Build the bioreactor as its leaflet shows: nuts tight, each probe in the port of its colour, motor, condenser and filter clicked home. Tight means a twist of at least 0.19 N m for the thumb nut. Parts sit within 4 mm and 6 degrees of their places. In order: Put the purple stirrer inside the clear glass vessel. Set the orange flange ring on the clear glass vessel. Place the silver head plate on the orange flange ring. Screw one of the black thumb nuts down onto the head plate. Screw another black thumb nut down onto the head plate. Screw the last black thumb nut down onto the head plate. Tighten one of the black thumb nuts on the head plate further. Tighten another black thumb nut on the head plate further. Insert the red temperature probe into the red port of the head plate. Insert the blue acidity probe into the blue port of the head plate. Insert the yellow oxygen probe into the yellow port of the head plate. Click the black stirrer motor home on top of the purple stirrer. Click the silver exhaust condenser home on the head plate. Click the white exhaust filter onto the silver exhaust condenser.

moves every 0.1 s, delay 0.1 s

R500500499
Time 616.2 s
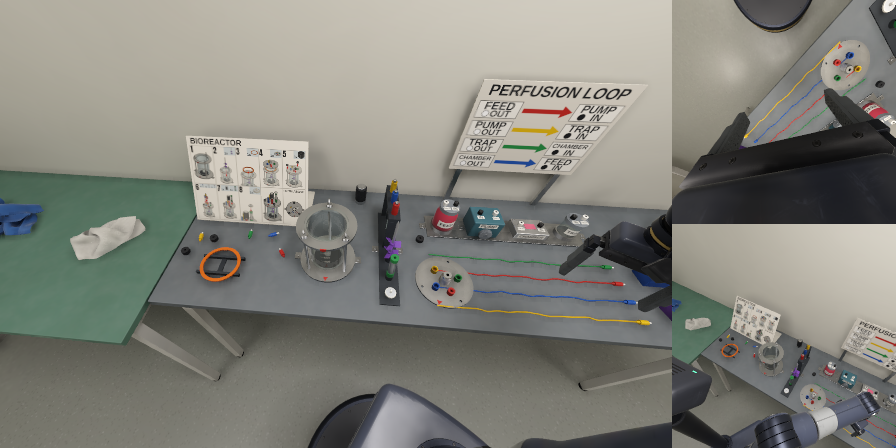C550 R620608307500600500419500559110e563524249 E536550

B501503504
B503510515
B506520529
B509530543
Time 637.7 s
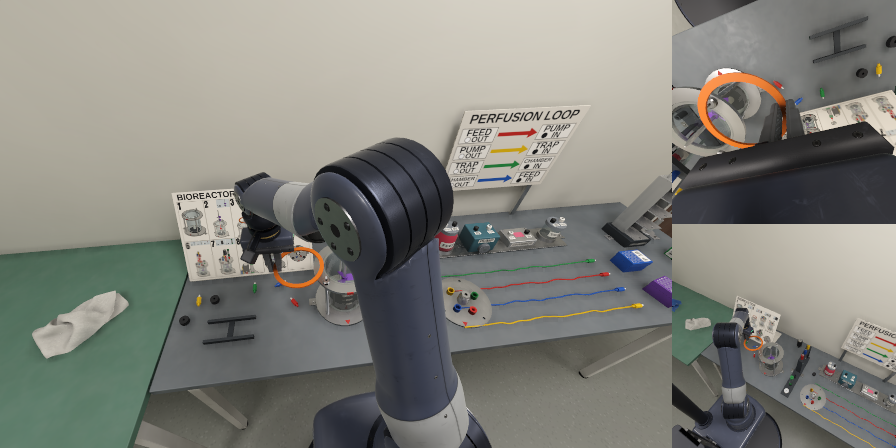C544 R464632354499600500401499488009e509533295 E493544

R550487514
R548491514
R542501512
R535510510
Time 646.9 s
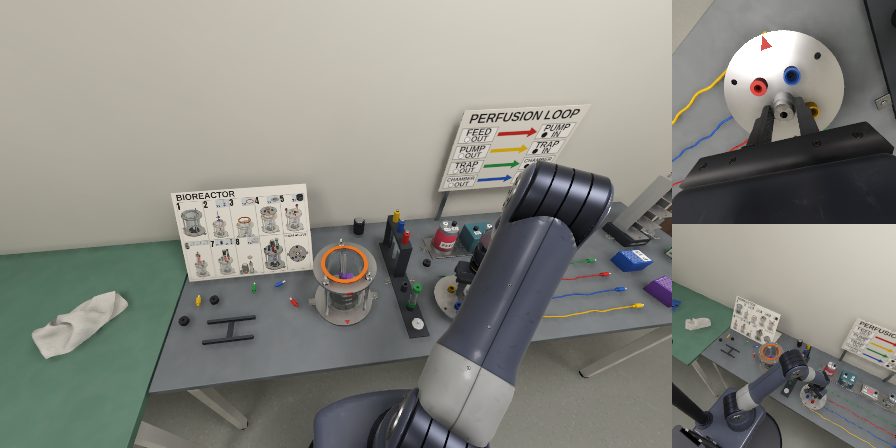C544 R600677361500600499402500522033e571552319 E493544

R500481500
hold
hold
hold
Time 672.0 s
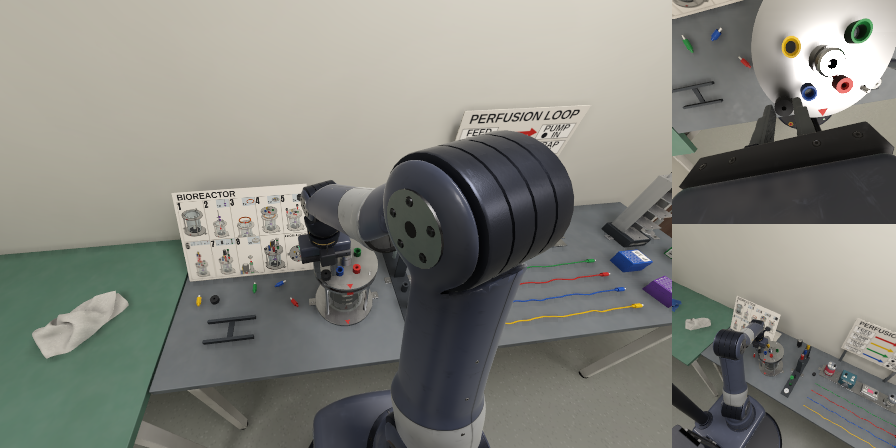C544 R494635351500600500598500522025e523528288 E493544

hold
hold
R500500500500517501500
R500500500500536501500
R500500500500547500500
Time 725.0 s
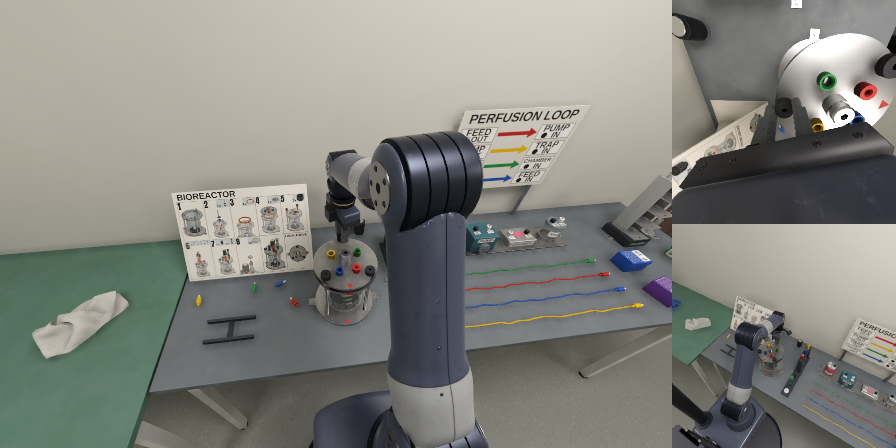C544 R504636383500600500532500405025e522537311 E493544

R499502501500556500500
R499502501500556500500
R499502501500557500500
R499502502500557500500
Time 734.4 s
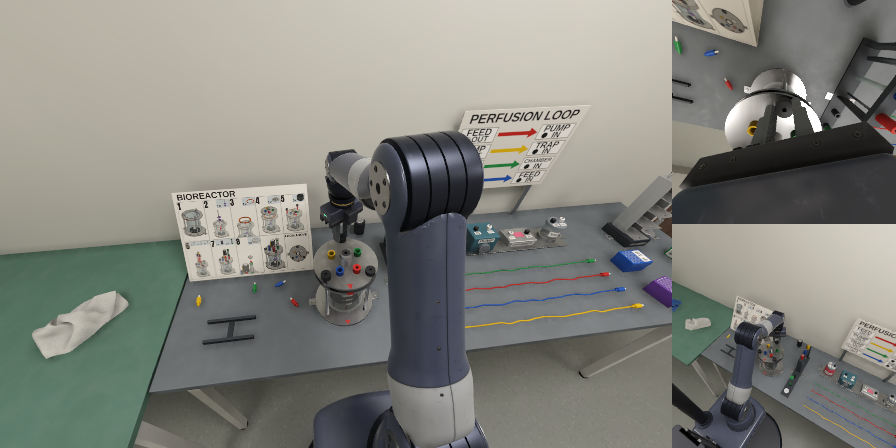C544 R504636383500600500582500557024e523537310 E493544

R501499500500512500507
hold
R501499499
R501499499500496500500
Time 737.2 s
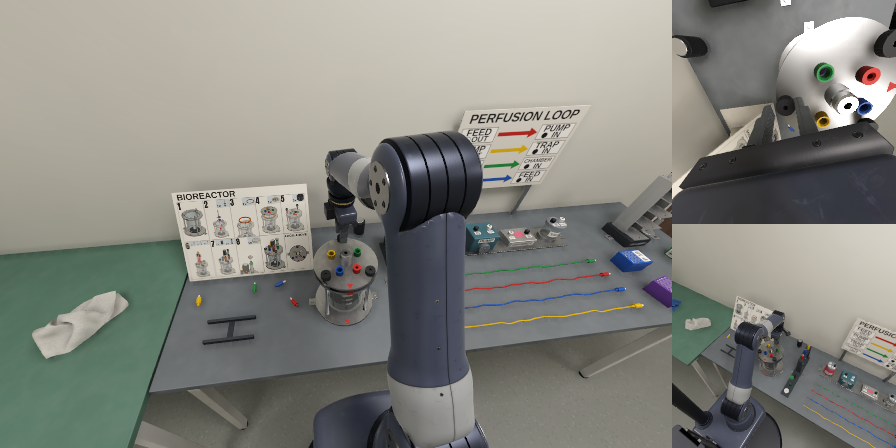C544 R504636384500600500536500407031e522537310 E493544

R501499499501445500500
R501500499501444500500
R501499499500444500500
R500499500500449500500
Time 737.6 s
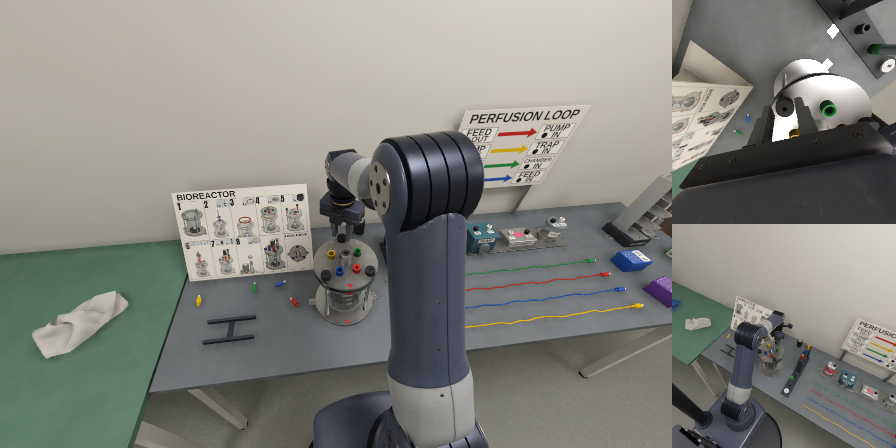C544 R504636383500600500594500465031e523537310 E493544

R500499500500468501500
R501500499500489501500
R501500499500498500500
R501499499500500500469
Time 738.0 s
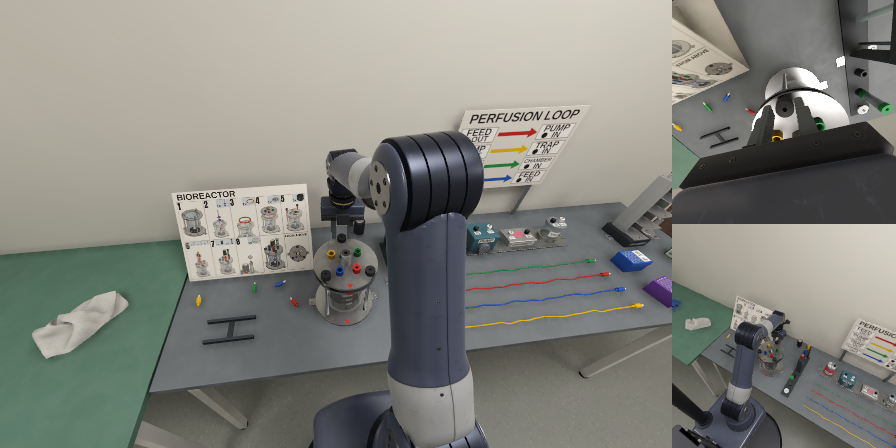C544 R504636384499600500600501503031e523537310 E493544

hold
hold
hold
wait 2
R500499499500523500500
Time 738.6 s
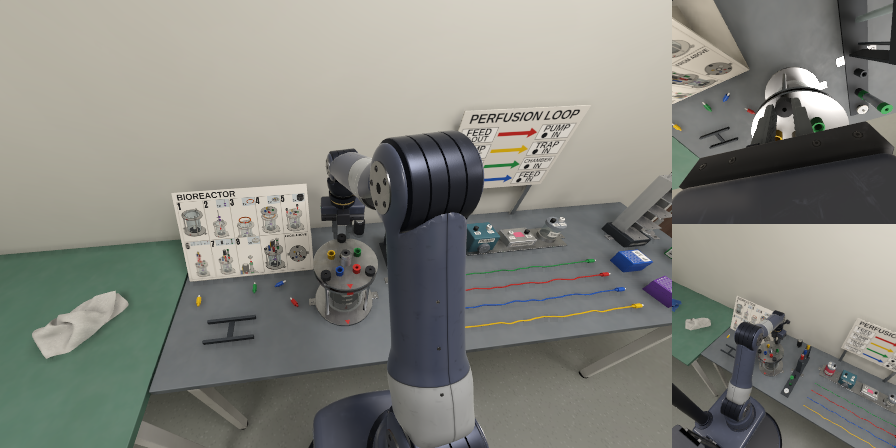C544 R504636384500600500600500503024e523537310 E493544

R500499499500547500500
R500499499500556500500
R500499499500555500500
R499499499500556500500
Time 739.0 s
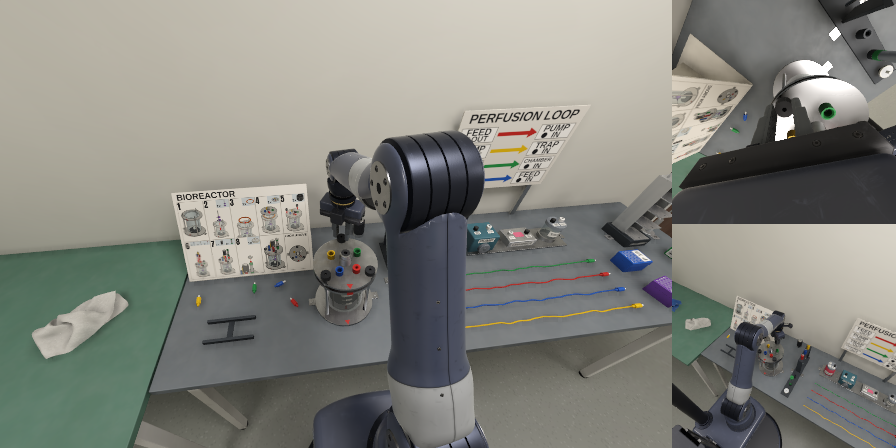C544 R504636383500600500587501451024e523537310 E493544

R499499500500556500500
R499499500500556500500
R499499500500556500500
R498499501500556501500
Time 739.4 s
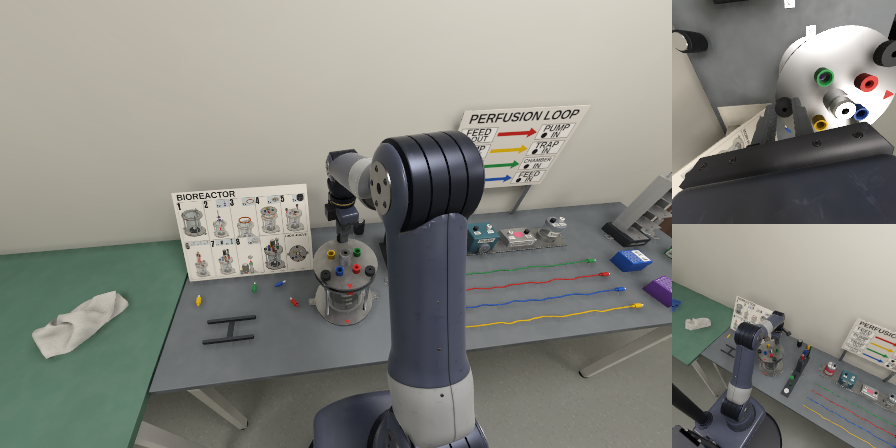C544 R505636383500600500522500402024e522537310 E493544

R498499501500555501500
R498499501500556501500
R498499502500557501500
R498499502501557501500
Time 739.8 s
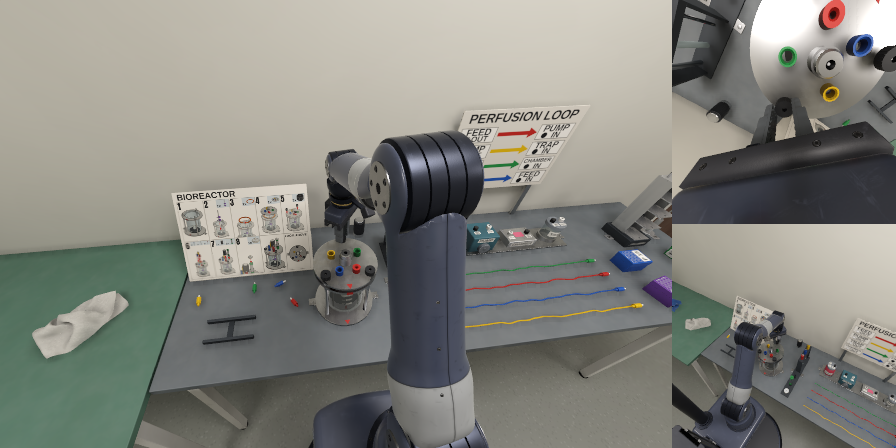C544 R505636383501600500443500418024e522537310 E493544

R499499503501556501500
R499499503501556501500
R499499503501556500500
R500499503501556500500
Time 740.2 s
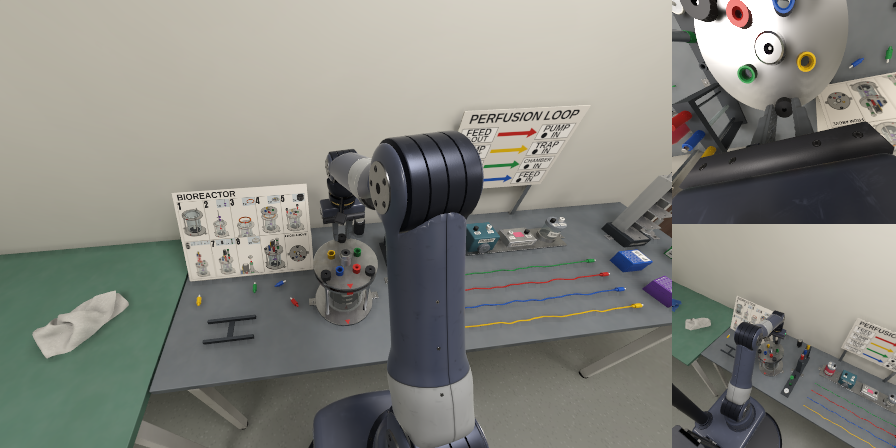C544 R504636383500600499401500488024e522537311 E493544

R500499503501556500500
R501499503501556499500
R501499503501557499500
R501499503501556499500
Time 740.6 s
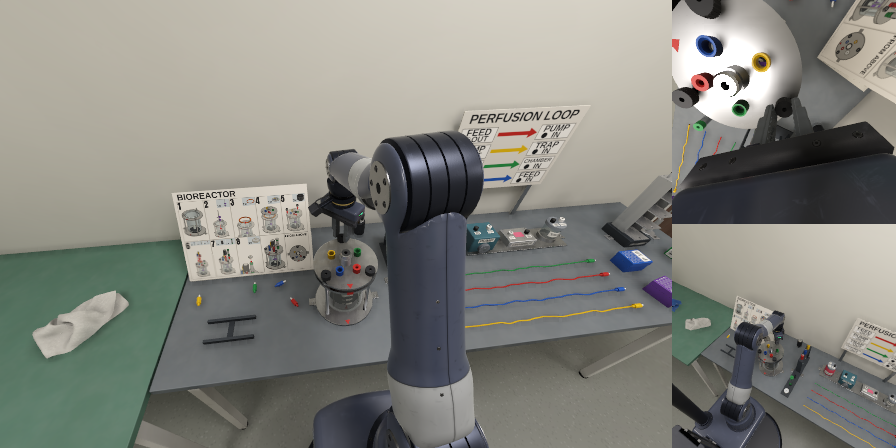C544 R504636383499600499425500566024e523537311 E493544

R501499502501556499500
R502499502500556499500
R502499502500556500500
R502499501500557500500
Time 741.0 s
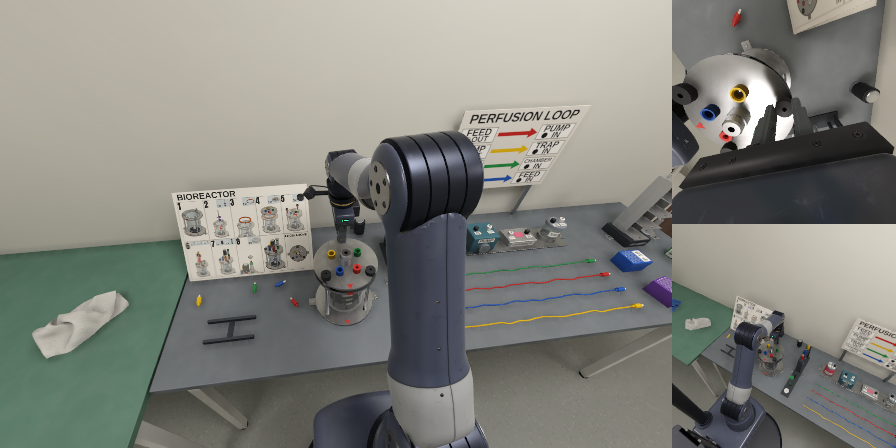C544 R504636383500600500498500600024e523537310 E493544

R502499501500556500500
R502499501500556500500
R502499500500552500500
R502499500500533500500
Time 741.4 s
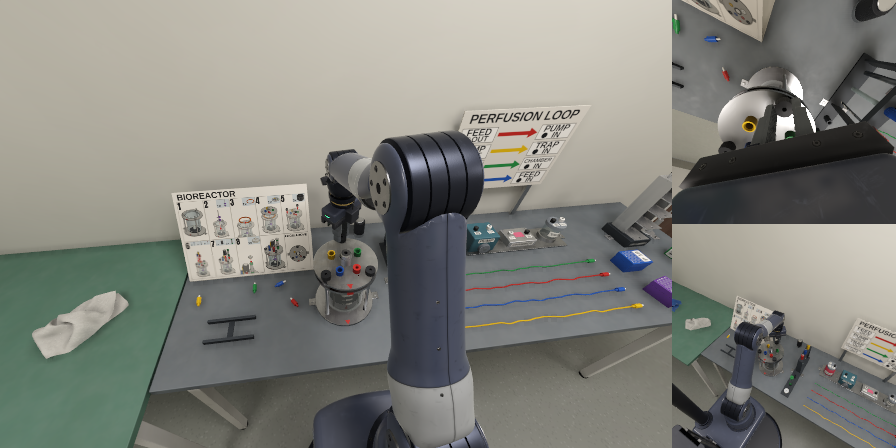C544 R504636383499600500580500560024e523537310 E493544

hold
hold
hold
R501499500500500500510
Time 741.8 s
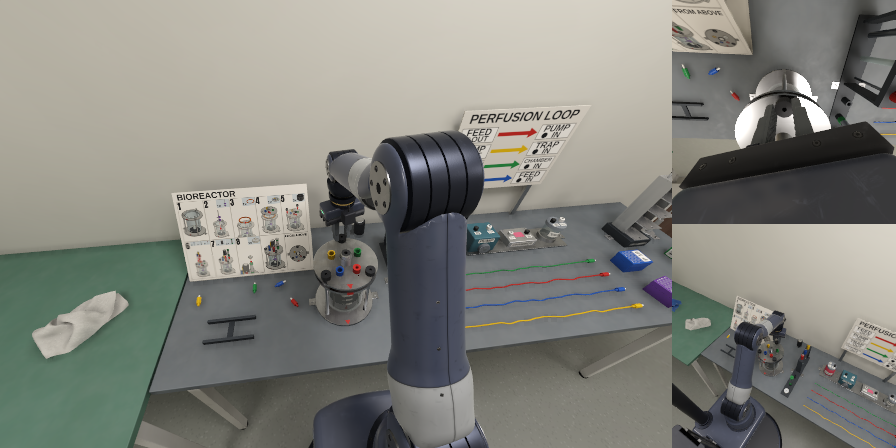C544 R504636383499600500590500543024e523537310 E493544

R501499500500500500507
R501499499
hold
hold
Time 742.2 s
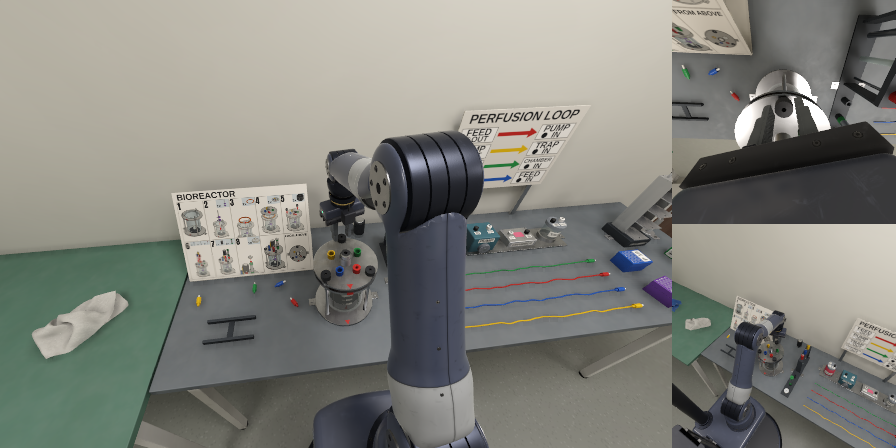C544 R504636384500600500590500543031e523537310 E493544

hold
hold
hold
R500500499
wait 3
R501499499500480500500
R501499499500460500500
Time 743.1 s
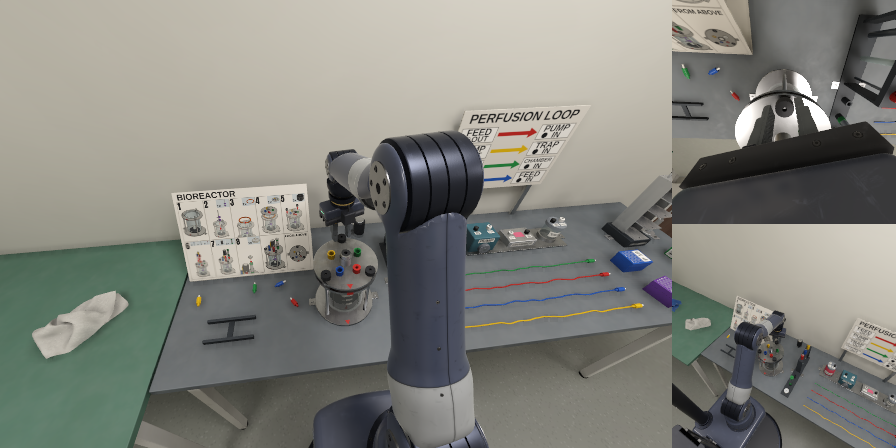C544 R504636383500600500584500554031e523537310 E493544

R500499500500452500500
R500499500500451500500
R501500499500452500500
R501500499500452500500
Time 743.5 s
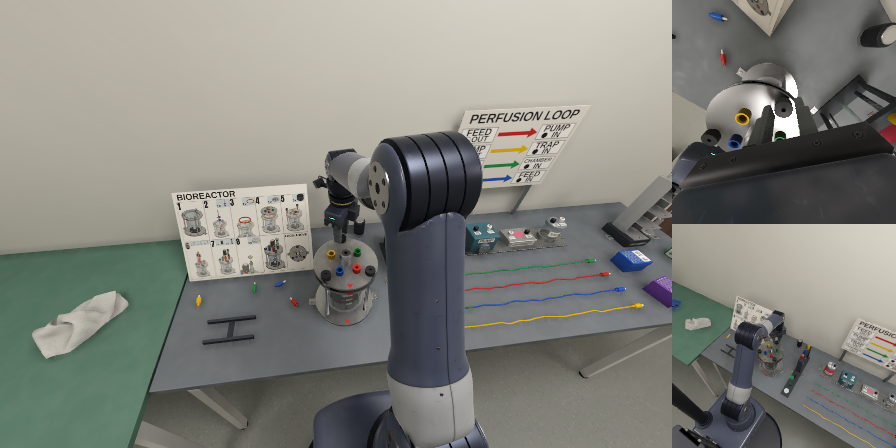C544 R504636384500600500536500593031e522537310 E493544

R501499499500452500500
R501499499500451500500
R501499499500452500500
R500499499500452501500
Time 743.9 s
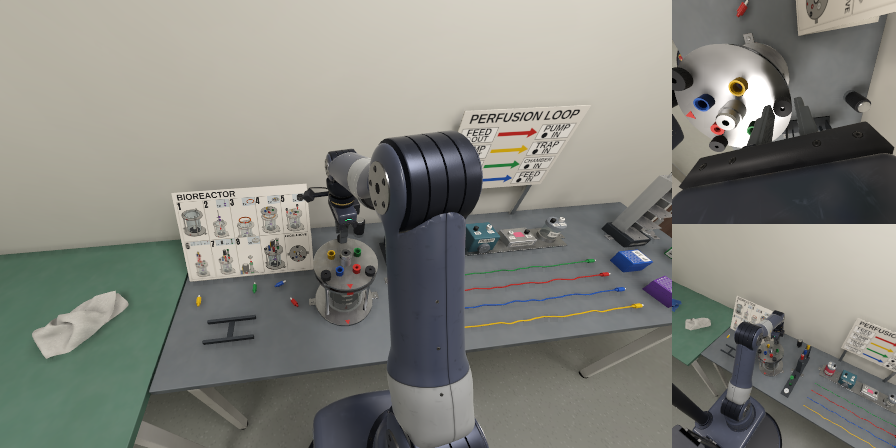C544 R504636384500600500465500594031e522537310 E493544

R500499499500452501500
R501500499500452500500
R501500499501452500500
R501500499500455500500
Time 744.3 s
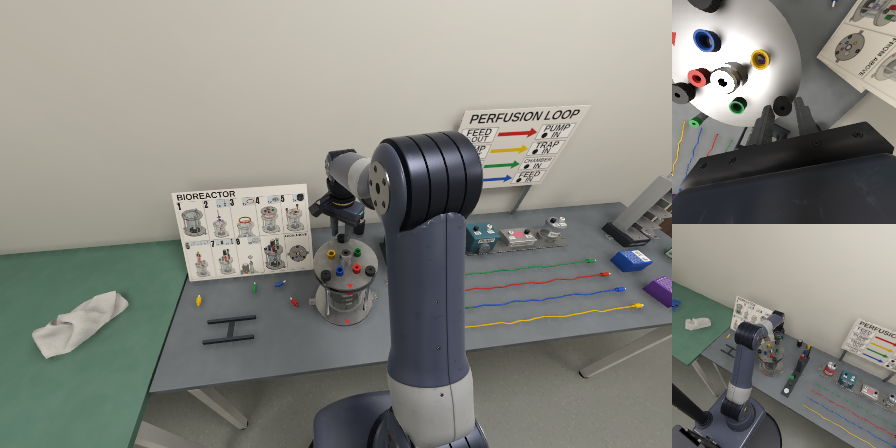C544 R504636383500600500408500539031e522537310 E493544

R501504499500472500500
R501509500500490500500
R501507499
hold
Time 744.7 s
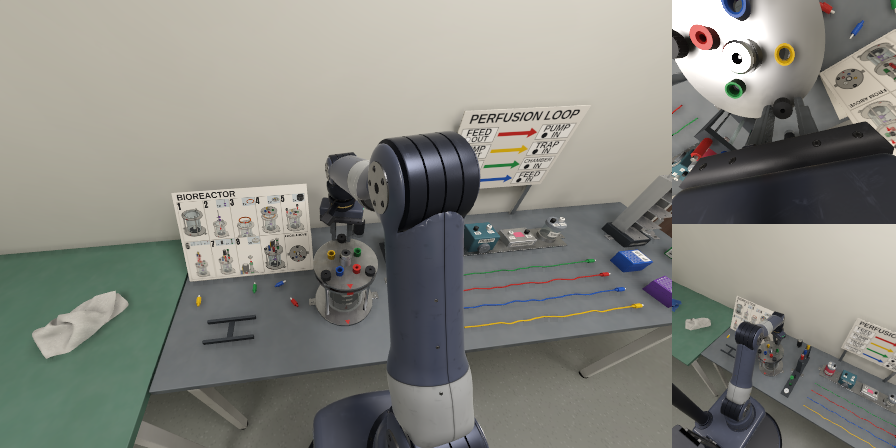C544 R504638383500600500401500514031e522538311 E493544

hold
hold
R500500500500500500493
hold
R501499499
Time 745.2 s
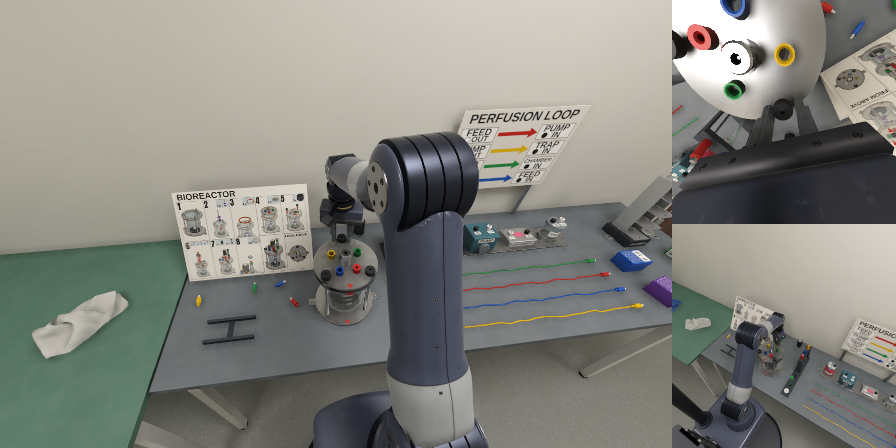C544 R504639383500600500401500515027e522538311 E493544

R500499499500500501493
hold
R500499499500500500493
R500499499500511500504
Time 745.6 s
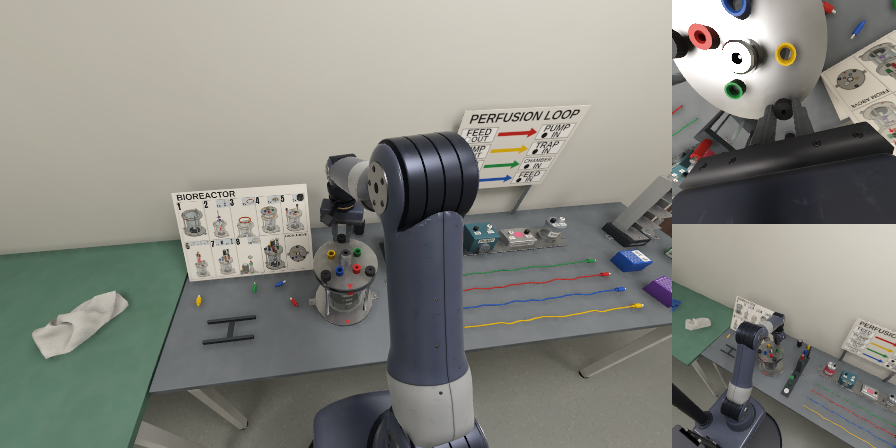C544 R504639383500600500401500515025e522538311 E493544

R500499499500531500500
R499499499500544500500
R499499499500549500500
R499499499500550500500
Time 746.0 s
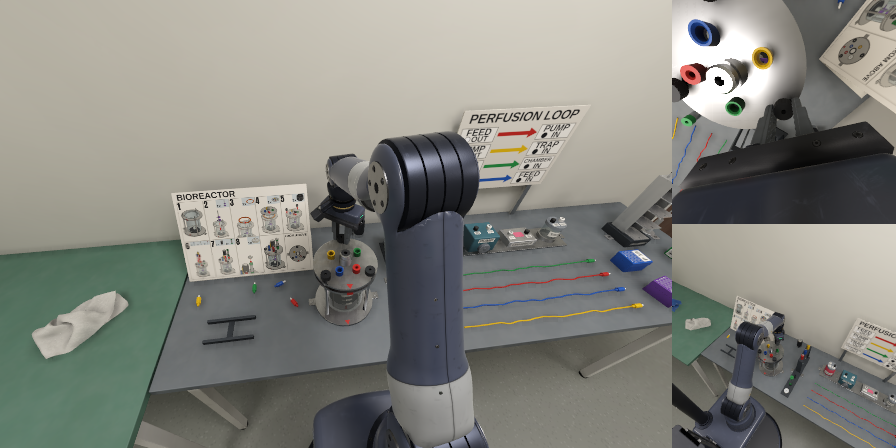C544 R504639383500600500419500558025e522538311 E493544

R499499500500549500500
R499499500500550500500
R499499500500550500500
R499499500500550500500
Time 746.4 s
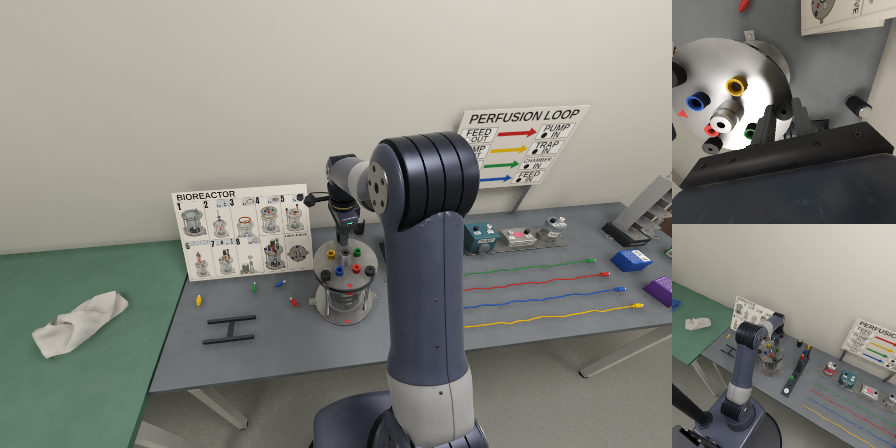C544 R504639383500600500478500598025e522538311 E493544

R499499501501550500500
R500499501501551500500
R501499500500551500500
R501499500500539500504
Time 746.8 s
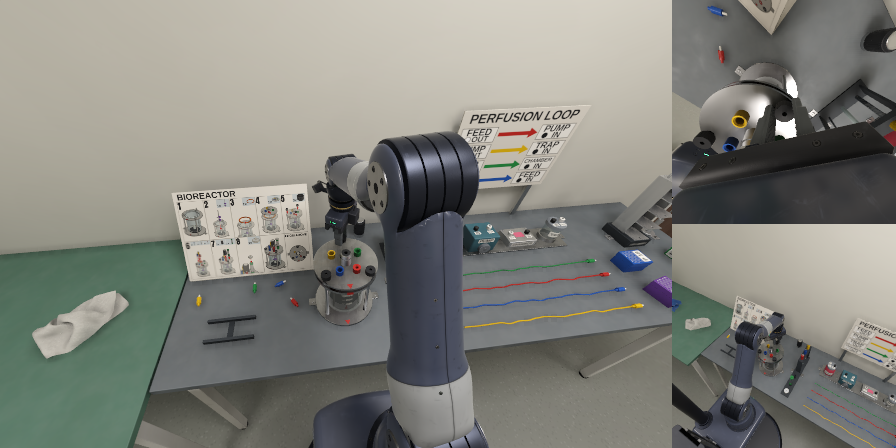C544 R504639383500600500549500587026e522538311 E493544

R501499500500519500500
hold
R501499499500502500504
hold
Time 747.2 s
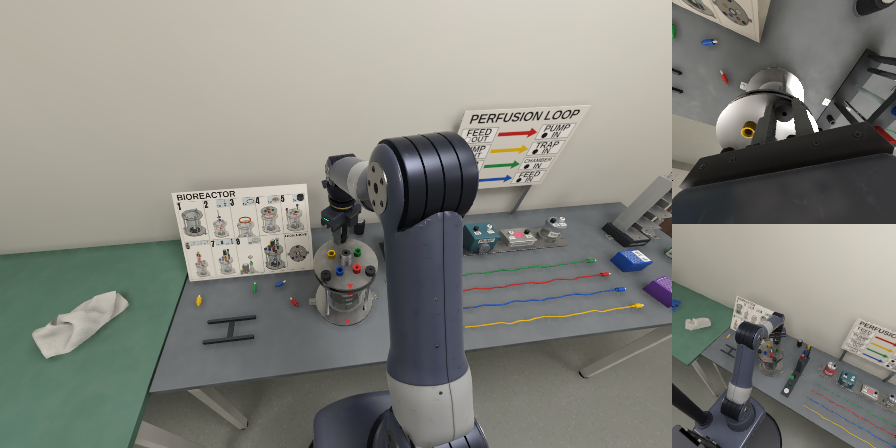C544 R504639383500600500570500572024e522538311 E493544

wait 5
R502499499
hold
hold
R502499499500501500510
R502499499500501500508
hold
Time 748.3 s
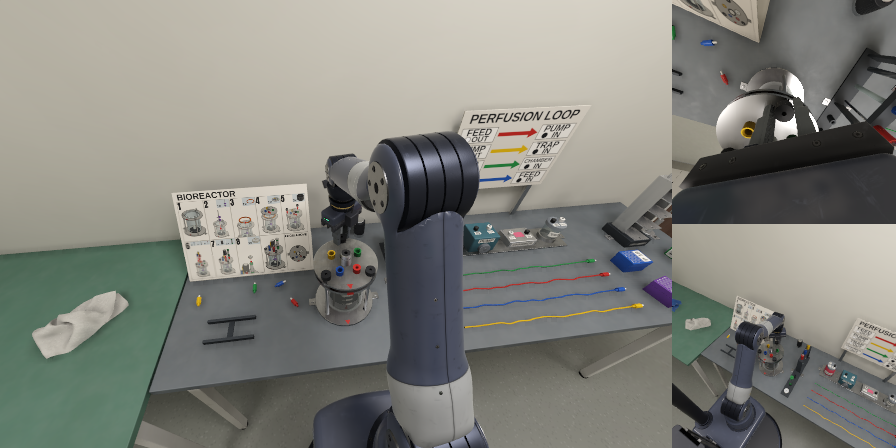C544 R504639383500600500570500571032e522538311 E493544

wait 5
R500500499
hold
hold
hold
R501488499500497500500
R502477498500492500500
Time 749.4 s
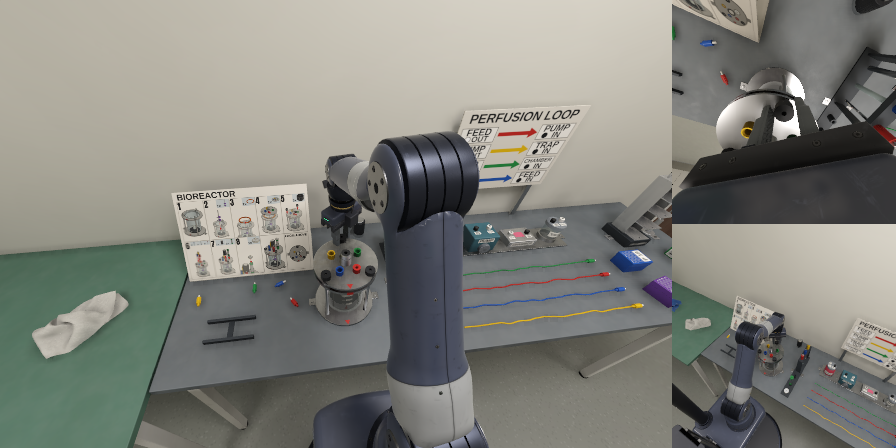C544 R504639383500600500570500571032e522538311 E493544

R504477494501477500500
R506484491500461500500
R507489489500452500500
R507493489500450500500
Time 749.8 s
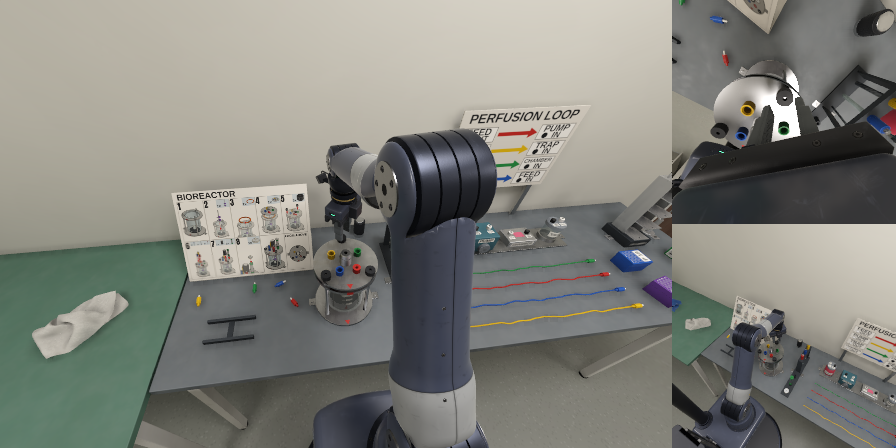C544 R505631381500600500543500590032e524535307 E493544

R507495488500450500500
R507496489500451500500
R508496489500450500500
R508497488500450500500
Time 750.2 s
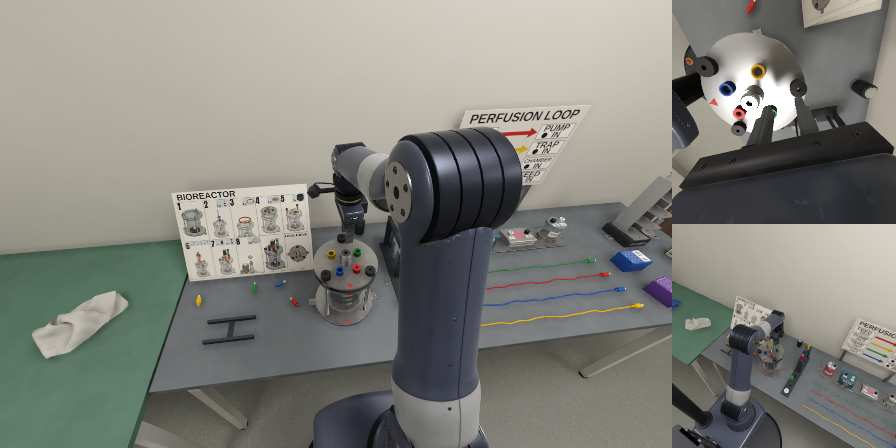C544 R508628377500600501470499595032e526532302 E493544

R508498488500450500500
R508498488500450500500
R507499489500451500500
R507500488500450500500
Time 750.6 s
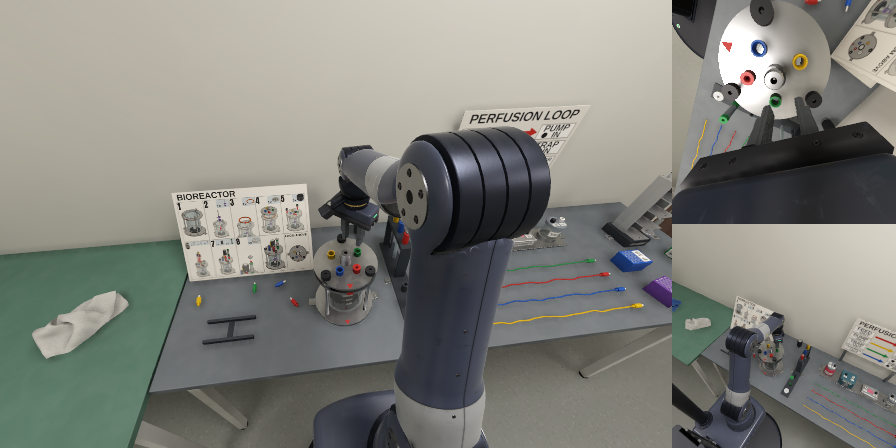C544 R511627372500600501413499550032e527530297 E493544

R508500488500450500500
R508500488500450500500
R508500488500451499500
R508500489500450499500
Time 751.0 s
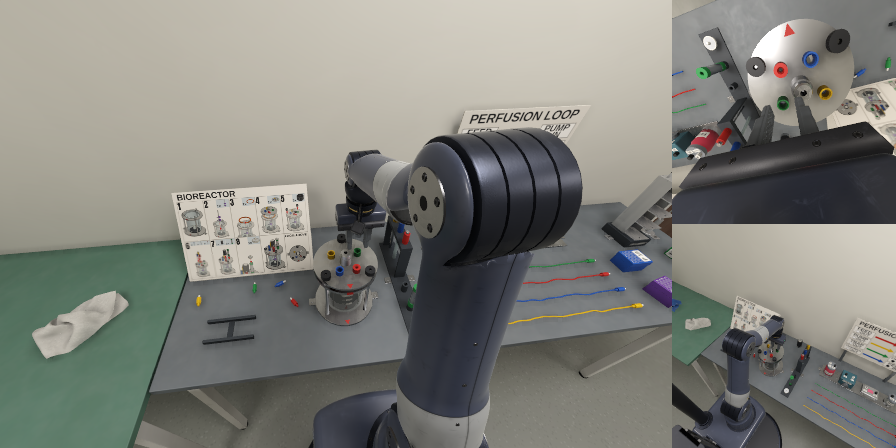C544 R514628367499600500403499477032e529529293 E493544

R507502489500450500500
R507503489500450500500
R507503488500451500500
R507503488500450500500
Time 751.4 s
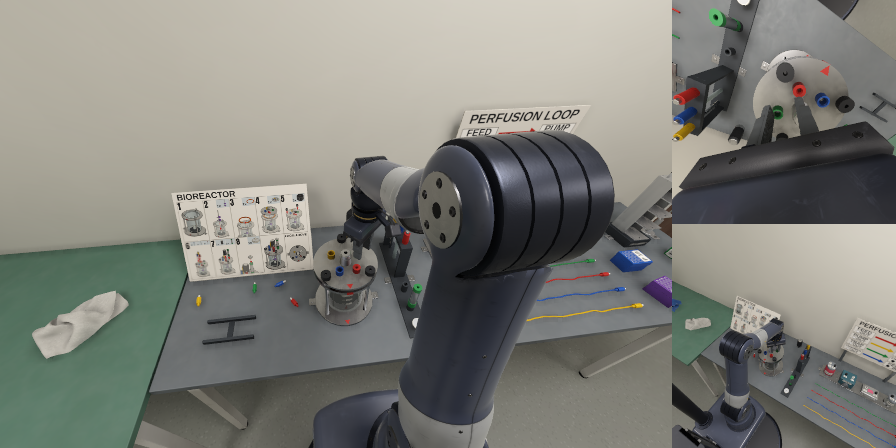C544 R517628362500600500444500417032e530528289 E493544

R507504489500450500500
R507506490500450500500
R507508490500450500500
R507511490500454500500
